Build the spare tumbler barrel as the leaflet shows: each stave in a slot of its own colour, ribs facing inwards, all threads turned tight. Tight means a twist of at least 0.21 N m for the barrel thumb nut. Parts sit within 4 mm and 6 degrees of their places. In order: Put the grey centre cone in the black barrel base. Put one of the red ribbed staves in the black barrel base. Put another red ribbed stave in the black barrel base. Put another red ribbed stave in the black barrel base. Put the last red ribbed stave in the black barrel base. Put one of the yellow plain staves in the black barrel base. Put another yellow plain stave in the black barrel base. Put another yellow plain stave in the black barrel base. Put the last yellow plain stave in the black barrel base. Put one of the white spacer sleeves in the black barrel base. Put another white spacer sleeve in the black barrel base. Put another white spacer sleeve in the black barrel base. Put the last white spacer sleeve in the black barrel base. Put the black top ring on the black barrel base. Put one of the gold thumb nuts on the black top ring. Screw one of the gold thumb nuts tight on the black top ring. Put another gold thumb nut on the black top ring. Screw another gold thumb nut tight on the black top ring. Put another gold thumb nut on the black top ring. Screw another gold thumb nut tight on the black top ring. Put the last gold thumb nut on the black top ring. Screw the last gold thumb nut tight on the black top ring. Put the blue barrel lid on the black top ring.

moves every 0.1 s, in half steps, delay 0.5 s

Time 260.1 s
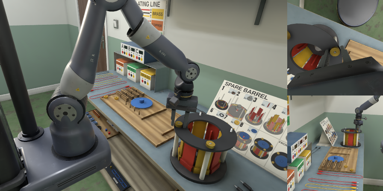C527 R536608392500600499401500516036e475492382

R500500500500386500500
R500500500500384500500
R500500500500388500500
R498498499500412500500
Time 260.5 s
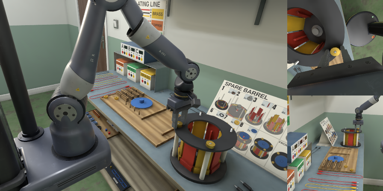C527 R536608393500600499424499435036e475492382

R500498497500442500464
R498500499500472500500
R500500500
hold
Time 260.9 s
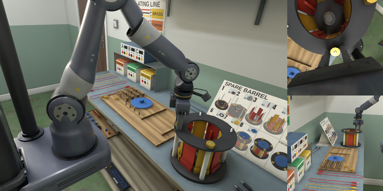C527 R536608393500600500500500400036e475492382

R500500500500500500500
hold
hold
R500500500500544500500
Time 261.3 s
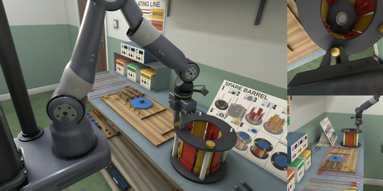C527 R536608392500600500545500411027e475492382

R500500500500588500500
R500500500500604500500
R500500500500606500500
R500500500500606500500
R500500500502604501500
R500500500502604501500
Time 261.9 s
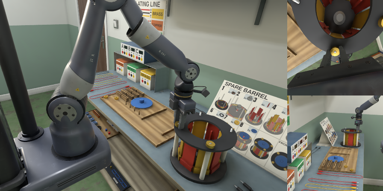C527 R536608392500600500525500403027e475492382

R498500499500602500500
R498500499500580500500
R498500499500554500500
R498500499500542500500
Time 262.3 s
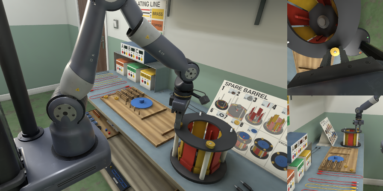C527 R536608392500600499449500414027e475492382

R498500499500538500500
R498500499500538500500
R498500499500536500500
R498500499500526500500
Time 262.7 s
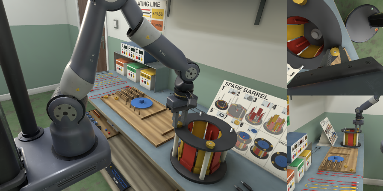C527 R537608392500600499407500463027e475492382

R498500499500518500500
R498500499500514500500
R498500499500496500500
R498500499500492500500
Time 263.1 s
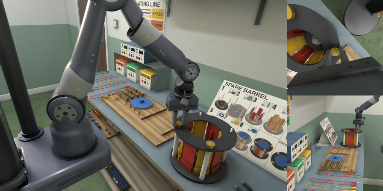C527 R537608392500600499400500491027e475492382

hold
hold
hold
R498500499500508500500
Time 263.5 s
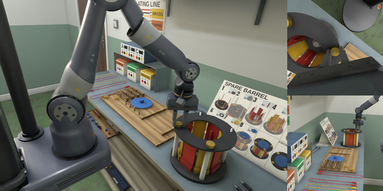C527 R537608392500600499400500503027e475492382

R497500500500516500500
R497500500500514500500
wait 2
R497500500500514500500
R497500500502526501500
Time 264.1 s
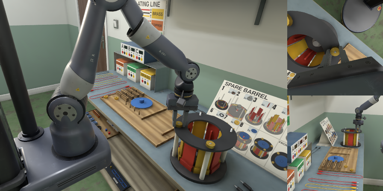C527 R537608392500600499400500502027e475492382

R497500500502520501500
hold
R497500500500504500500
hold
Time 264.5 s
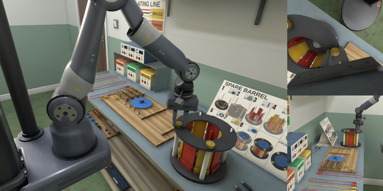C527 R537608392500600499400500507027e475492382

hold
R498500499500500500500
hold
hold
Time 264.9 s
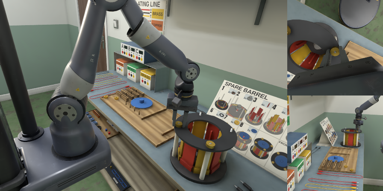C527 R537608392500600500402500518027e475492382

hold
R498500499500500500512
hold
R500498500
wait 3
R496480502
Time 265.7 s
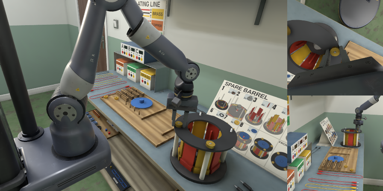C527 R536608392500600499402500519035e475492382

R490460510500498500500
R474452533500484500500
R459458557500470500500
R449474572500462500500
R446494572502460501500
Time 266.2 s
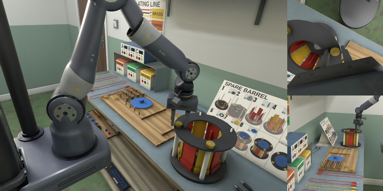C527 R536607393499600499402500519039e475492382

R447508570502460501500
R448516573502460501500
R440526585500456500500
R431534596500448500503
